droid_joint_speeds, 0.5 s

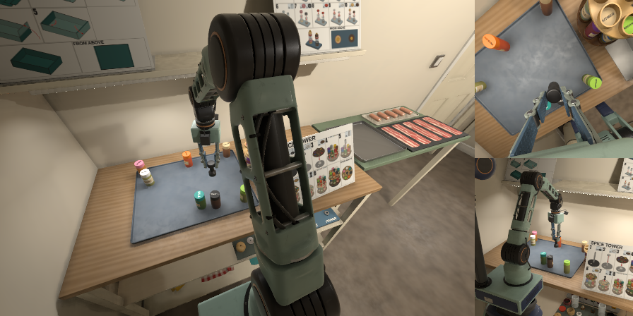R joints -1 27 2 97 -1 56 24, 531 24 1064, 0 0 -100, -35 -94 0, 32. Torso joints 435. Base. Head -20 43. Camera -2 106 1577, 69 -25 -68, -35 -94 0

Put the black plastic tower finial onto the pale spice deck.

[0.44, 0.12, 0.01, -0.38, 0.00, 0.26, -0.86, 0.83, 0.000, 0.000, 0.000, 0.000, 0.00, 0.00]
